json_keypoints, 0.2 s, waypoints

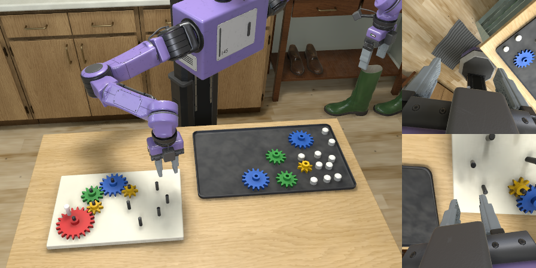R 384 -529 977, 0 -1 -100, -38 -92 1, 36. L 556 211 1125, 0 0 -100, 0 -100 0, 94. Base. Camera 1094 -1007 1912, -55 48 -68, 66 75 -1
{"right": {"points": [384.1, -527.7, 1096.8, 394.5, -502.9, 976.5, 373.3, -554.4, 977.0]}, "left": {"points": [556.1, 210.7, 1244.8, 556.2, 153.9, 1124.7, 556.2, 267.9, 1124.8]}, "base": [0.0, 0.0, 0.000]}

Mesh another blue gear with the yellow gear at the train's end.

{"right": {"points": [420.0, -468.6, 1096.6, 430.8, -443.1, 976.6, 409.6, -494.6, 976.7]}, "left": {"points": [556.1, 211.0, 1244.8, 556.1, 154.0, 1124.8, 556.1, 268.0, 1124.8]}}
